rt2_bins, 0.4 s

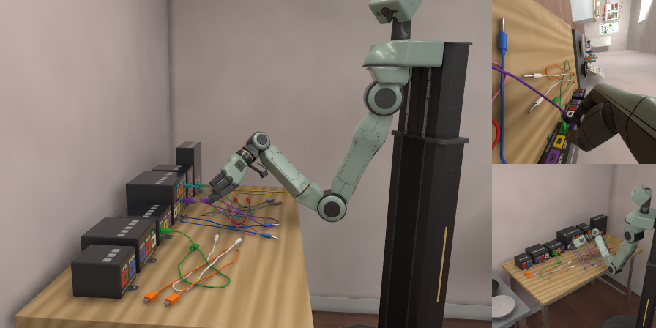R 630 -127 127, 71 -20 -68, 31 95 5, 4, tips 18 41 149, 21 74 150, 8 54 76, -14 52 68. Base. Camera 963 1182 525, -32 -93 -20, -95 32 1

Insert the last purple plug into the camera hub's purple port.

0 170 105 81 130 129 122 255 128 128 128 128 128 128 128 128 128 128 128 128 128 128 128
